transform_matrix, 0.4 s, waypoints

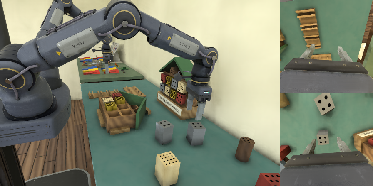R 645 -312 914, 0 0 -100, 23 97 0, 72. L 426 392 938, 0 0 -100, 18 98 0, 80. Base. Camera 223 -758 1201, 36 87 -35, 93 -36 4
right matrix: -0.974 0.229 -0.004 0.645 0.229 0.974 0.002 -0.312 0.004 0.001 -1.000 0.914; gripper: 0.072
left matrix: -0.984 0.179 0.000 0.426 0.179 0.984 -0.005 0.392 0.000 -0.005 -1.000 0.938; gripper: 0.080
base: 0.000 0.000 0.000

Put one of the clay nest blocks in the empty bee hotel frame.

right matrix: -0.973 0.232 0.002 0.657 0.232 0.973 -0.002 -0.332 -0.003 -0.002 -1.000 0.894
left matrix: -0.984 0.179 -0.001 0.425 0.179 0.984 -0.005 0.392 0.000 -0.005 -1.000 0.938
base: 0.000 0.000 0.001
